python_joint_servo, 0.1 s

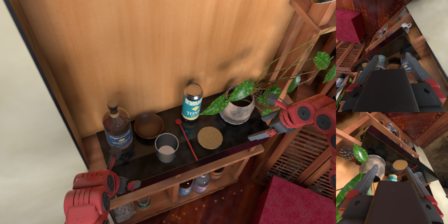R joints 70 30 -34 11 15 -38 154, 691 -276 142, 37 23 -90, -52 85 0, 80. L joints 68 31 -36 11 19 -37 161, 682 191 137, 30 -29 -91, 57 82 -8, 80. Torso joints 611. Camera 329 210 1054, 49 -21 -85, -37 -93 2
right.servo_j([1.227, 0.521, -0.588, 0.200, 0.263, -0.657, 2.693])
right.gripper.move(0.080)
left.servo_j([1.179, 0.535, -0.632, 0.185, 0.328, -0.652, 2.818])
left.gripper.move(0.080)
torso.move(0.611)

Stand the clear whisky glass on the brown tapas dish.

right.servo_j([1.228, 0.522, -0.589, 0.198, 0.263, -0.656, 2.685])
left.servo_j([1.173, 0.536, -0.629, 0.183, 0.332, -0.650, 2.801])
